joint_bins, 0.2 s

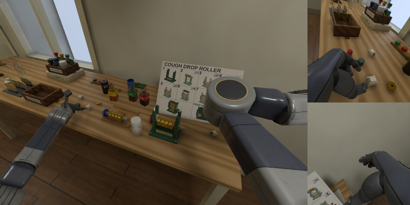R joints -8 101 80 101 -42 -80 -8, 535 -486 312, 76 30 -57, 37 -93 0, 96, tips 15 -12 123, 21 106 124, 4 106 125, -13 107 122, -28 104 102. L joints 52 55 -63 59 17 -37 100, 718 451 52, 72 -28 -63, -36 -93 0, 18, tips 16 -24 124, 16 -70 126, 7 -43 74, -10 -40 66, -21 -39 59. Torso joints 549. Base. Camera 120 4 582, 78 3 -63, 4 -100 0

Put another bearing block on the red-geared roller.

128 128 128 128 128 128 128 255 128 128 128 128 128 128 128 128 128 128 128 128 128 128 128 127 127 128 128 127 128 129 47 128 128 128 128 128 128 128 128 128 128 128 128 128 128 128 128 128 128 128
